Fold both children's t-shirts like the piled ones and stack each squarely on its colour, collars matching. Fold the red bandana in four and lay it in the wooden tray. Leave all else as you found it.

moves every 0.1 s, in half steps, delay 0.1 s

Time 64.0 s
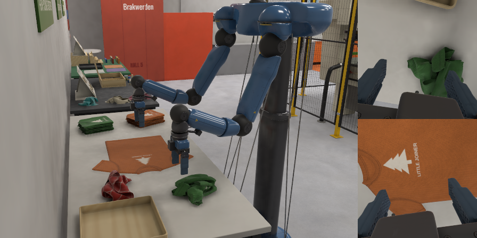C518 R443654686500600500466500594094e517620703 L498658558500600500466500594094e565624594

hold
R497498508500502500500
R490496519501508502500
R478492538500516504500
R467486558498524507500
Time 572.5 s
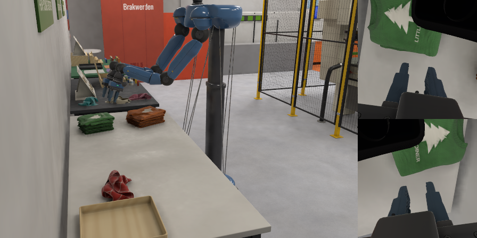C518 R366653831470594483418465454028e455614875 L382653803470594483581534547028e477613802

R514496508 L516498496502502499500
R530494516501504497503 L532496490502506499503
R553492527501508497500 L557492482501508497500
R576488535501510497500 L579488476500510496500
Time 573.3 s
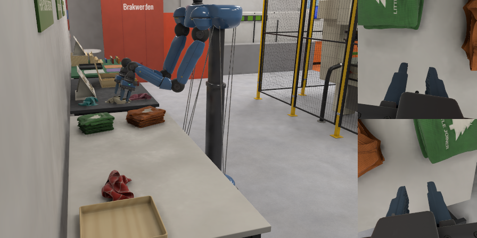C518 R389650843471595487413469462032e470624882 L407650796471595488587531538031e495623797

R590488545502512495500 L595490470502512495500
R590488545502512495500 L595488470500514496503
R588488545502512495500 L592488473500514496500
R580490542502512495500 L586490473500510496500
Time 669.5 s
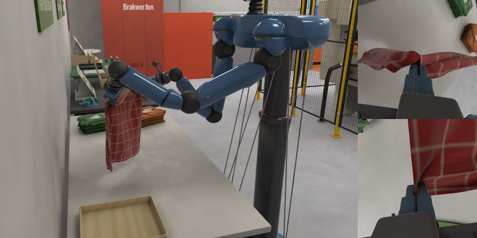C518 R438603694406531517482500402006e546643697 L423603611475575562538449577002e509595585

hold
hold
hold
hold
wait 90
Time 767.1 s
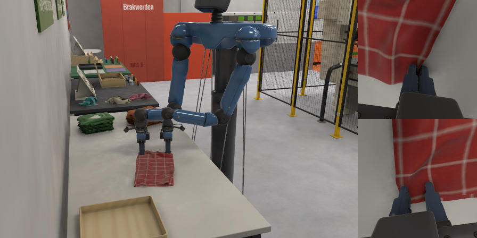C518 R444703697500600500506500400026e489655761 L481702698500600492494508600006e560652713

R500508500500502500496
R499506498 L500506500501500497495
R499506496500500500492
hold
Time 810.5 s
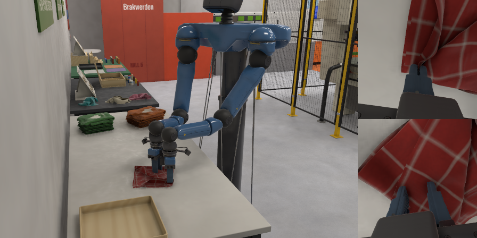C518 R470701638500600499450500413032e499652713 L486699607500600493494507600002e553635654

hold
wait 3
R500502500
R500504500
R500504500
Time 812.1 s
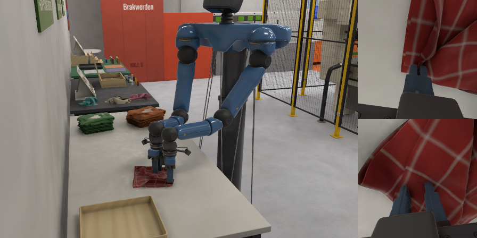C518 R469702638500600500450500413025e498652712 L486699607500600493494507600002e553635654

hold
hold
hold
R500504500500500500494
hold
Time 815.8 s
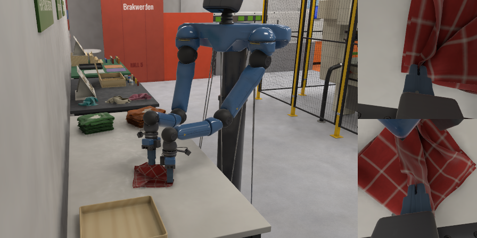C518 R463687628501597477445482419002e496651711 L486699607500600493494507600002e553635654

R482500470491502499500
R481500469491502499500
R483500468491504499500
R484502470494504500500
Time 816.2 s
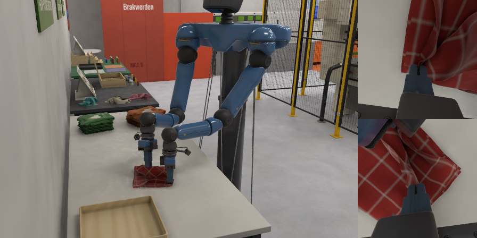C518 R459687621502596471443477421002e493649708 L486699607500600493494507600002e553635654

R483504472
R484510476497504499500
R486516475499504498500
R487520477500504500500
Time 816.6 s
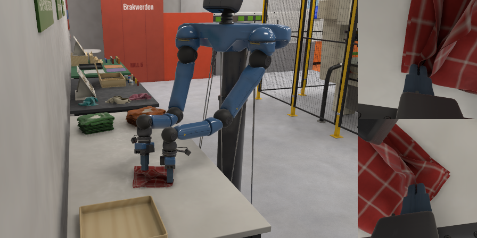C518 R456690615502595469441476423002e491647704 L486699607500600493494507600002e553635654

R487520477500504500500
R490522480502504499500
R492520484504502500500
R493516488504502500500
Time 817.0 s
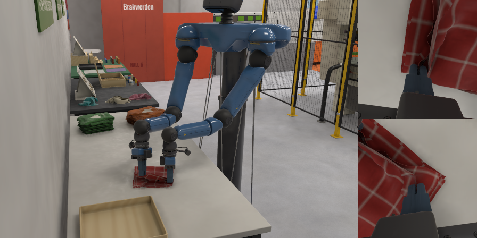C518 R453694610501596471438478424002e489644699 L486699607500600493494507600002e553635654

R495508493
R499504496
hold
hold
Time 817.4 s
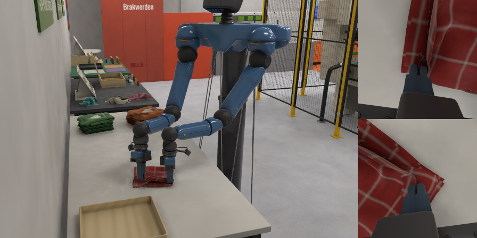C518 R452696609501596472438479424002e487642697 L486699607500600493494507600002e553635654

hold
R498502501502500499500
R498504501504500500500
R497504499504500500500
R499506498
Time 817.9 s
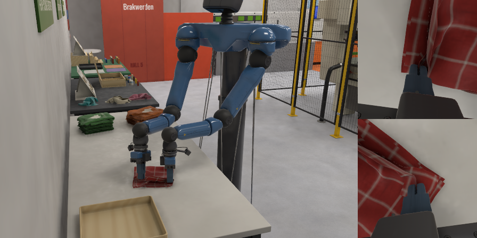C518 R452697609501596474438480424002e487642696 L486699607500600493494507600002e553635654

R499506498503500501500
R498504501504500500514
R498502501
hold
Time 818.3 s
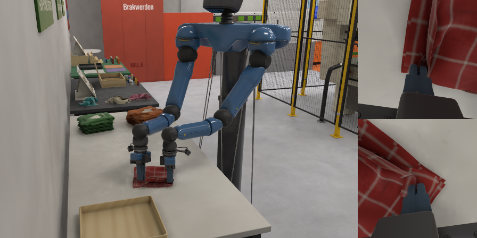C518 R452698608501597476438482423002e487641694 L486699607500600493494507600002e553635654

hold
hold
hold
R500500500500500500504
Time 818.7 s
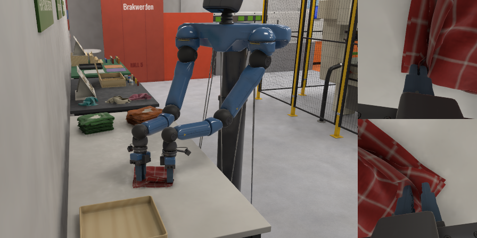C518 R452698608501597477438482423016e486640694 L486699607500600493494507600002e553635654

R499500498
R497502497
R496502495
R496502495
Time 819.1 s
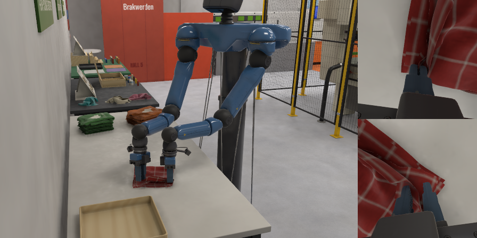C518 R451699608501597477438482423020e486640693 L486699607500600493494507600002e553635654

R495500491
R492502490500500500503
R489502489
R487502488
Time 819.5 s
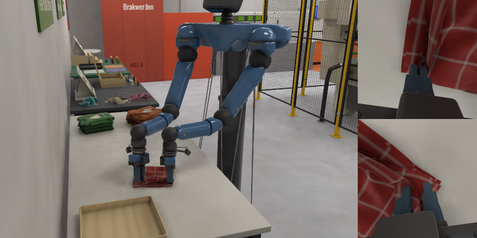C518 R450699606501597477438482423020e485638691 L486699607500600493494507600002e553635654

R486500486498500501500
R488498485497500503500
R488500485498500505500
R485500484496500506500
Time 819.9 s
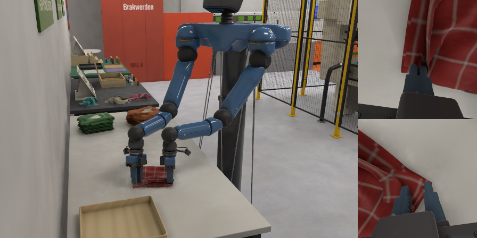C518 R447699603500597476438481424023e483635688 L486699607500600493494507600002e553635654

R485498484496502506500
R486498486496502506500
R489498487495500504500
R489496489497498503500
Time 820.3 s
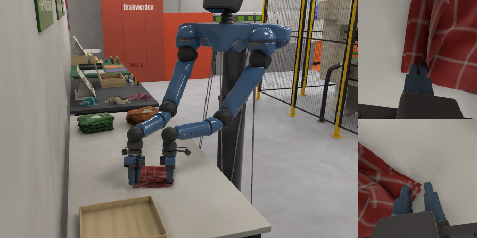C518 R444699600496596473439476425023e482633686 L486699607500600493494507600002e553635654

R489488489497498503500
R489478489499496503500
R493474492498494501500
R495474498501492502500
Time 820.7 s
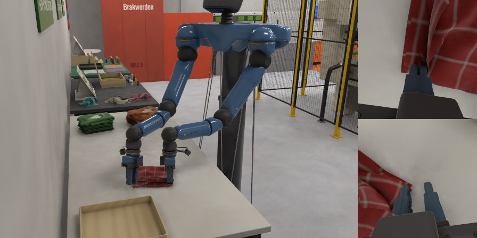C518 R441697597495596471441474424023e481632685 L486699607500600493494507600002e553635654

R497474503503488503500
R498470507508482503500
R500468511508480503500
R499466515508480503500
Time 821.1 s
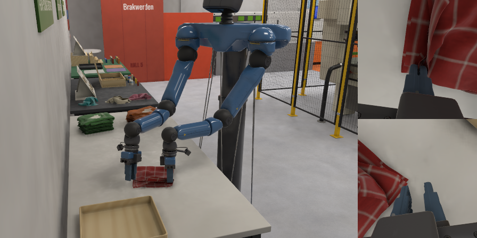C518 R441691598496596473449475418023e480631684 L486699607500600493494507600002e553635654

R499468520510480503500
R499466520508482503500
R500474517506486504500
R502484512505492502500
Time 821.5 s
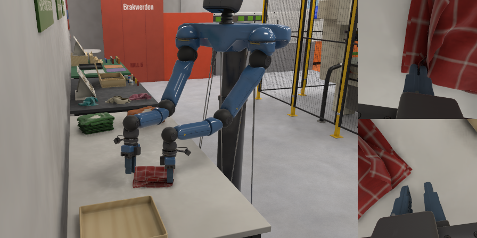C518 R440684601497598478462478410023e480631685 L486699607500600493494507600002e553635654

R502492506
hold
hold
R505504507502500499477
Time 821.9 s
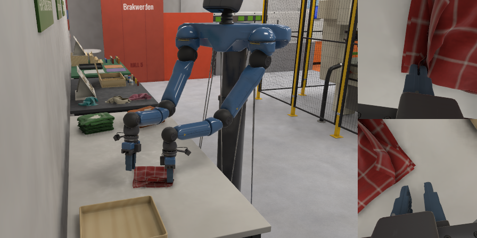C518 R441682603496598480466480408023e480631685 L486699607500600493494507600002e553635654

R512506515
R522514524504502499500
R529520532508504499500
R531522535508506499500
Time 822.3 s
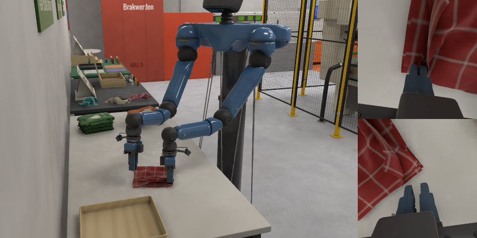C518 R444684607497598483465483408005e482634687 L486699607500600493494507600002e553635654

R531522535507506497500
R530524533507504497500
R527524530508504499500
R523524527508506499500
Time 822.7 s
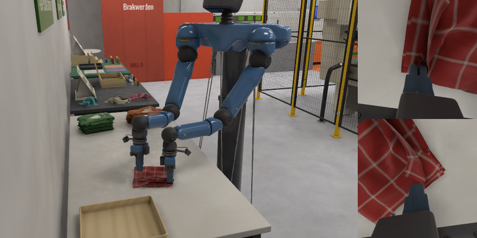C518 R450689614497599488461488409000e486639692 L486699607500600493494507600002e553635654

R520522524510506498500
R514522518510504498500
R510522515507504497500
R507520512
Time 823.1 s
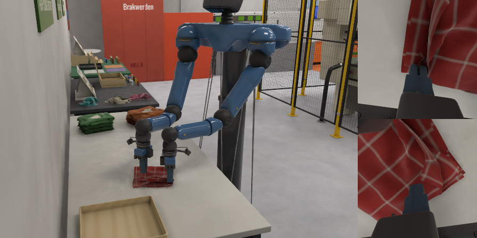C518 R454694619498600495457495410000e488641694 L486699607500600493494507600002e553635654

R506520510
R504520509
R503520507
R502520506
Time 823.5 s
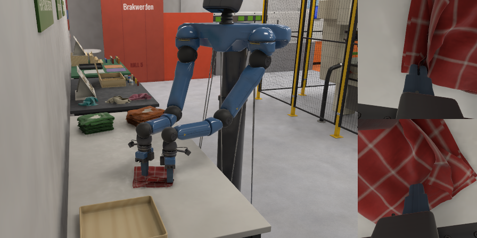C518 R455699621499600496457496410000e489642696 L486699607500600493494507600002e553635654

R501520504
R501514502
R500508500
hold
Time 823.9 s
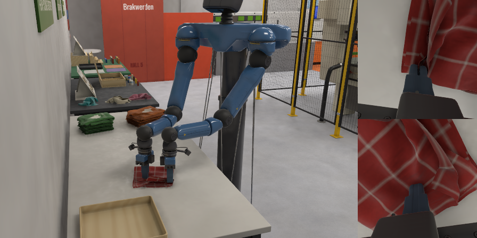C518 R455702622499600496457496410000e489643697 L486699607500600493494507600002e553635654

hold
hold
L499500498504500500500
L499500498510500503500
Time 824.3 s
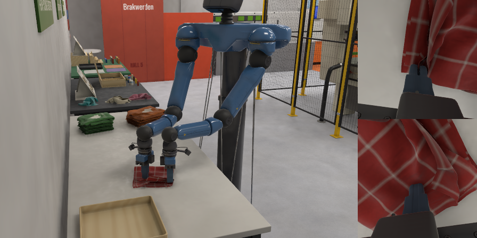C518 R455702622499600496457496410000e489643697 L486699607500600493494506600002e553635654

L501500497516500507500
R500502500500500500510 L502500495521502509500
R499502498500500500508 L502500493523502510500
R498502494500500500514 L502500493523500510500
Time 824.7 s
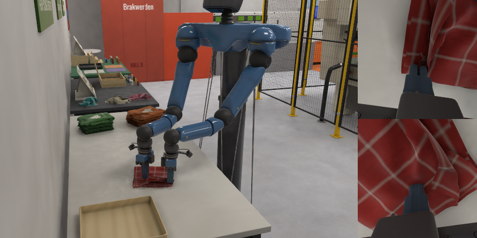C518 R455702622499600496456496410000e489643696 L487699606495600506495494600002e553633651

R497502493 L500500496523500508500
R496502491500500500523 L500500496523502508500
R496502491 L500498496518502508500
R496502491500500500531 L501498497512500504514
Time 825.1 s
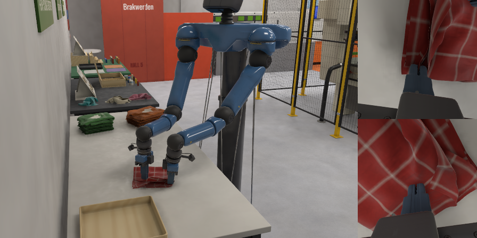C518 R455702620499600496456496410009e489642695 L487700605488597523497477597002e553629644

R497502493
R495502493500500500512 L500500500503500501500
R495502491
R494502490500500500510
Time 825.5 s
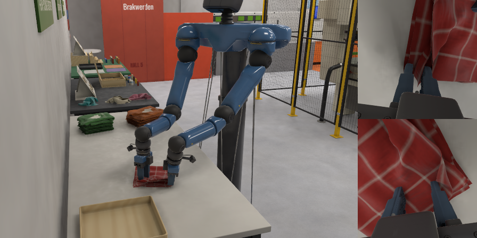C518 R454702618499600497457496410042e488640693 L487700605487595527497472596016e553627641

R494502490 L499500496497500499500
R496502491500500500510 L499500492496500500500
R496502489 L499500487491500499500
R494502490500500500510 L501502485489498500500
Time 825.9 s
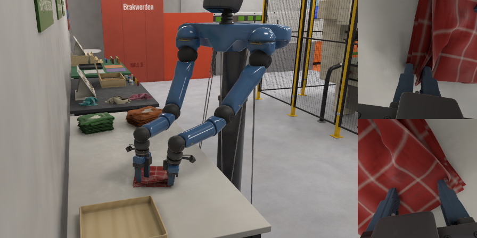C518 R453702616499600497456497410062e487638690 L487700603487596525497475597016e553627641

R494502490 L501502485489498500500
R496502489498500501508 L502500482487498499500
R496502489 L501500485487498499500
R497502493498500501508 L501500487487498499500
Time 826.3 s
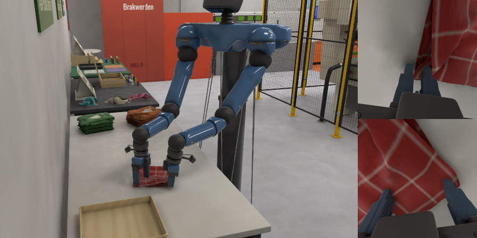C518 R452702613499600497456497410080e485636688 L487700600487598515496484599016e553629643

R495502491 L501500487487500499500
R495502491 L500502489487500501500
L500502494491498499500
L500500496496498500500
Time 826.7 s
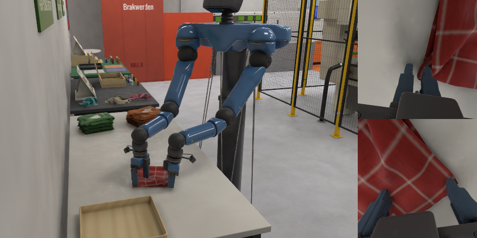C518 R451702612499600497456497410088e485634686 L487700597487599506495493600016e555631645

hold
L500500500
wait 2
R500498500500500500497 L500496500
R500494500500500500505 L500492500499500498503
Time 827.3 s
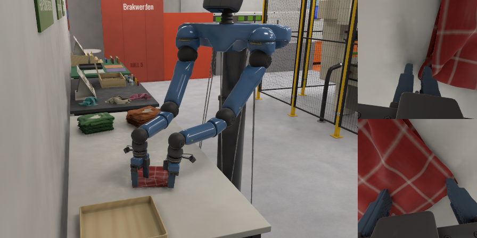C518 R451702612499600497456497410088e484634686 L487700597487599505495494600016e555632646

R499488498 L500486500499500498503
R500480500500500500492 L500480500
R503476501 L501476502
R503476501 L501476502
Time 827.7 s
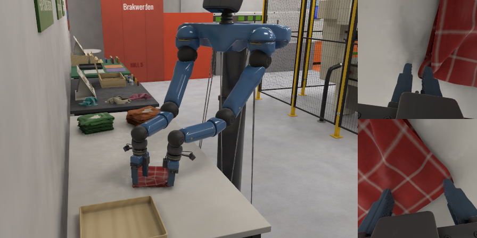C518 R451699612499600497456497410080e485634686 L487696597488599505495495600019e555632646

R500474500500496500500 L501476502
R498472501500492500492 L501476502499500498507
R497474503502484499500 L498476507499500496500
R496474506503474501493 L497474514498500494504
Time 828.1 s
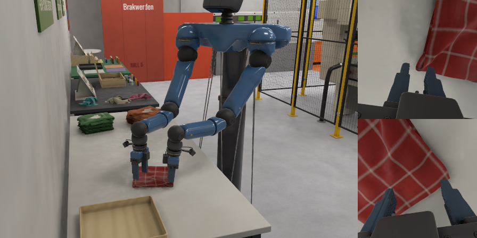C518 R451693612499600497461497408072e485635686 L487691597489599504495495600026e555632646

R495470510503470501500 L497474525497500493500
R495470515502470499493 L496474534497500493505
R491470516502472499500 L495476543497500493500
R488470518502472499494 L493474548497500493504
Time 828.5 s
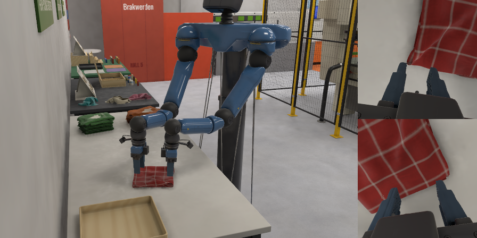C518 R449687614499600498482498402058e484635687 L486685603494600502494498600035e554633649

R486470520502472499500 L492476552497500493500
R488472520502474499500 L492478552497500493500
R491478516503480501500 L494482541498500494500
R495486510503486501500 L496488527
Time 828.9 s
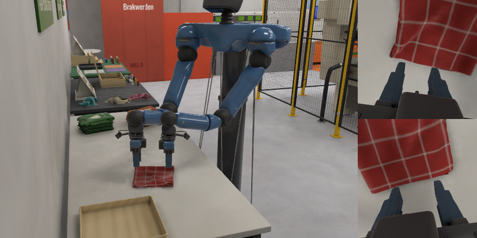C518 R447681618500600499502499400052e483636689 L485680614499600499494501600039e553635655

R498494505 L499496513
R498498501500498500497
R500500500500500500497
hold
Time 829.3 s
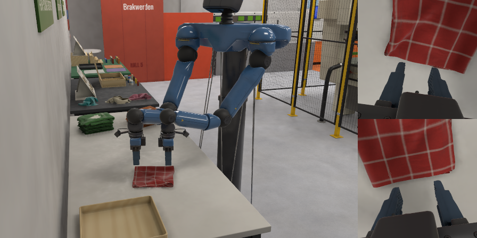C518 R446680619499600500507500400052e483636689 L484680617500600499494501600039e552636657

hold
hold
hold
hold
R500500506 L499500509
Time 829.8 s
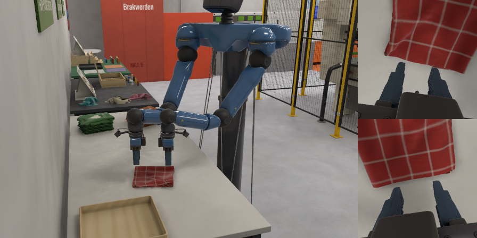C518 R446680619499600500506500400049e483636689 L484680617500600500494500600039e552636657

R500500517 L500502522
R500504532499502498500 L500504539499502498500
R502506544499502498497 L500506551
R502510549498502501500 L500510556
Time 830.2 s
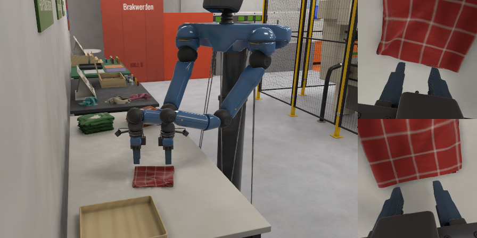C518 R446680624500600500505500400049e483638692 L484680623500600499495501600039e553637659

R501512547 L500514556500502500500
R501516542500502500500 L500514549
R502518538500502500496 L500516545500502500500
R500518534500502500500 L501520540
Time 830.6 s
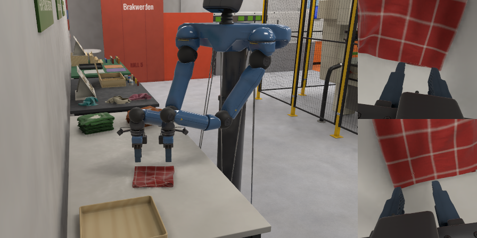C518 R446683634500600499504499400042e486644700 L484683634500600499496501600039e555641666

R500518532 L501520536500502500500
R500520528499502498500 L498520529
R500522522 L499522524
R500524517 L501524519497502499500
